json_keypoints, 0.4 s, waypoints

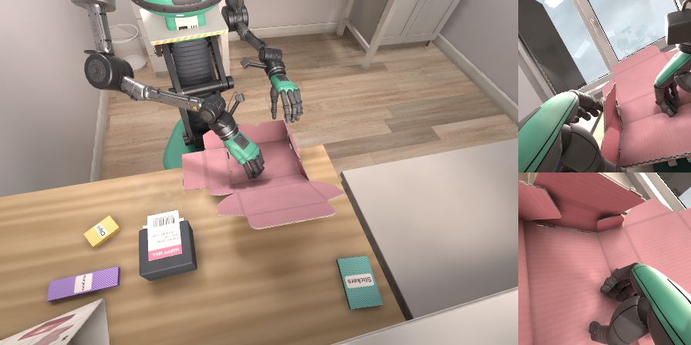R 553 36 767, 1 0 -100, 81 59 0, 45, tips 15 19 124, 21 79 125, 4 79 125, -12 81 122, -28 82 110. L 462 187 843, 61 -17 -78, -79 -8 -60, 89, tips 15 5 124, 21 -99 126, 4 -98 125, -12 -99 122, -27 -98 106. Base. Camera 980 -137 1447, -48 24 -84, 37 93 5
{"right": {"points": [552.1, 36.2, 886.9, 526.6, 16.8, 766.7, 579.3, 55.4, 767.1], "thumb": [15.3, 19.0, 123.6], "index": [20.8, 79.5, 124.9], "middle": [4.0, 79.2, 124.7], "ring": [-12.1, 80.9, 121.6], "little": [-27.8, 82.4, 109.5]}, "left": {"points": [388.5, 206.9, 935.6, 418.4, 182.1, 809.8, 504.6, 191.0, 875.4], "thumb": [15.0, 4.8, 124.3], "index": [21.1, -99.3, 125.5], "middle": [4.1, -98.3, 125.2], "ring": [-12.2, -99.2, 121.6], "little": [-27.5, -97.5, 105.9]}, "base": [0.0, 0.0, 0.000]}

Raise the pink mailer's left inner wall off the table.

{"right": {"points": [551.8, 34.5, 874.7, 523.3, 12.5, 755.0, 579.5, 53.7, 754.4], "thumb": [15.1, 15.1, 124.4], "index": [20.7, 78.4, 125.2], "middle": [4.0, 79.5, 124.7], "ring": [-12.1, 80.7, 121.6]}, "left": {"points": [393.3, 253.3, 935.8, 424.7, 225.1, 811.1, 509.8, 233.5, 877.7], "thumb": [15.0, 5.1, 124.0], "index": [21.2, -99.3, 125.3], "middle": [4.1, -98.8, 125.1], "ring": [-12.2, -99.3, 121.6], "little": [-27.7, -99.2, 105.5]}, "base": [-0.1, 0.0, 0.000]}
